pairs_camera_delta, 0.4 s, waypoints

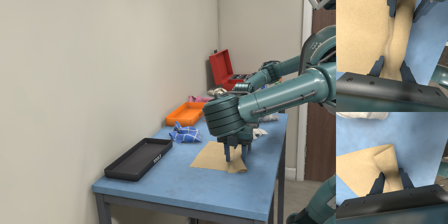R 281 129 1214, 1 99 11, 92 4 -39, 40. L 235 161 1114, 13 89 43, 92 6 -40, 44. Base. Camera 499, -7 -96 -28

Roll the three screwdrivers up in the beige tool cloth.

R: position x=-5 y=-34 z=-8 rotation rx=+0.2 ry=+0.0 rz=-0.2 | L: position x=-4 y=-34 z=-9 rotation rx=-0.3 ry=+0.0 rz=+0.0 | base forward=+0 left=+0 turn_left=+0.0
